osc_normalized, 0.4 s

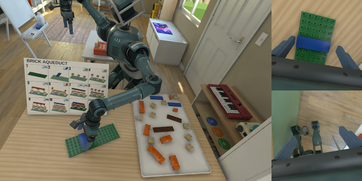R 359 -211 1075, 0 0 -100, 0 -100 0, 110. L 541 500 840, 34 -5 -94, -11 -99 1, 107. Base. Camera 645 894 1526, -52 -54 -66, -80 57 17

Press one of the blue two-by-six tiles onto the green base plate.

[0.000, 0.000, 0.000, 0.000, 0.000, 0.000, -1.00, 0.007, -0.018, 0.004, 0.000, 0.000, 0.000, -0.13, 0.000, 0.000, 0.000]
